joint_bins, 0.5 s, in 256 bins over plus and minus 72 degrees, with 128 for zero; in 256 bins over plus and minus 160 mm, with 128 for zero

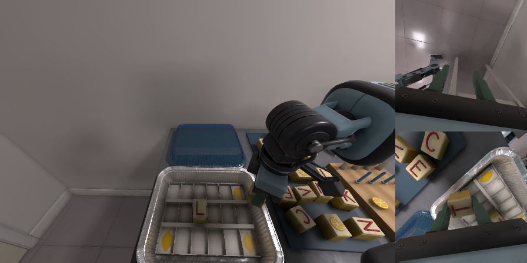R joints 144 53 -102 137 -78 84 32, 361 -202 112, 1 0 -100, -76 65 -1, 43. L joints 126 85 -74 131 104 -105 -53, 353 382 158, 1 0 -100, 98 -19 1, 50. Torso joints 335. Base. Head -10 38. Camera 222 -15 447, 77 -14 -62, -18 -98 0

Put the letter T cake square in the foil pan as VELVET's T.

123 120 129 131 123 125 93 99 128 128 128 128 128 128 128 115 128 128 128 128 128 128
